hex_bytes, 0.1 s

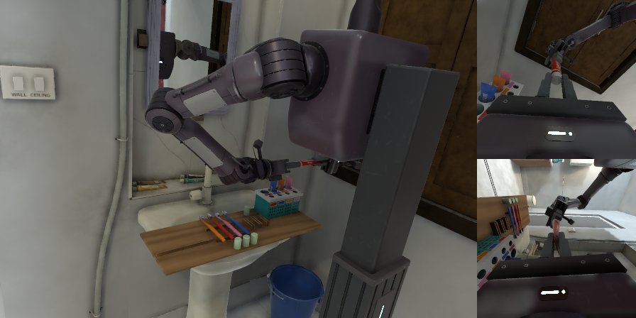R 332 355 1144, -83 2 -56, 5 -99 -11, 10. L 242 358 1084, 83 -1 55, 50 -41 -76, 21. Base. Camera 623, 4 31 95, 99 -11 0

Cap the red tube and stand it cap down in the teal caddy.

800800800800800800EE1800800800800800800B14800800800
